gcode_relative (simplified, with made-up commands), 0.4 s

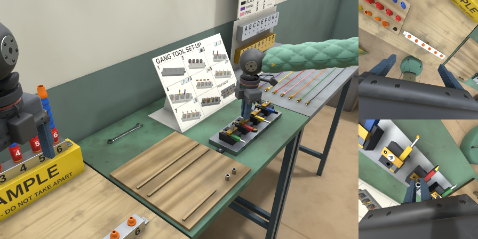R 523 -752 947, 0 0 -100, -63 77 0, 12. L 744 6 1207, 0 0 -100, 0 -100 0, 110. Camera 350 268 1559, 33 -78 -53, -92 -40 0

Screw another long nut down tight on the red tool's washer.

T1 G91 G1 X0.0 Y0.0 Z0.0 A0.0 B0.0 C-0.3 S21.8
